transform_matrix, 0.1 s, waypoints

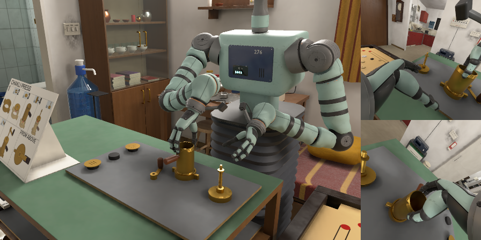R 489 0 113, 1 1 -100, 98 -21 0, 54, tips 13 6 105, 20 73 105, 5 73 106. L 377 96 86, 66 -55 -52, -65 -76 0, 81, tips 13 10 103, 20 -89 104, 5 -89 105. Base. Camera 1152 536 494, -73 -61 -32, -64 77 -1
right matrix: 0.210 0.978 0.006 0.489 0.978 -0.210 0.008 0.000 0.010 0.004 -1.000 0.113; gripper: 0.054; thumb: 0.013 0.006 0.105; index: 0.020 0.073 0.105; middle: 0.005 0.073 0.106
left matrix: 0.392 -0.645 0.656 0.377 -0.334 -0.764 -0.552 0.096 0.857 -0.003 -0.515 0.086; gripper: 0.081; thumb: 0.013 0.010 0.103; index: 0.020 -0.089 0.104; middle: 0.005 -0.089 0.105
base: 0.000 0.000 0.000

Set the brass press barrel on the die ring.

right matrix: 0.196 0.981 0.006 0.489 0.981 -0.196 0.007 0.000 0.008 0.005 -1.000 0.114; gripper: 0.074; thumb: 0.013 -0.005 0.104; index: 0.020 0.082 0.105; middle: 0.005 0.082 0.106
left matrix: 0.397 -0.647 0.651 0.377 -0.339 -0.762 -0.552 0.096 0.853 -0.002 -0.522 0.086
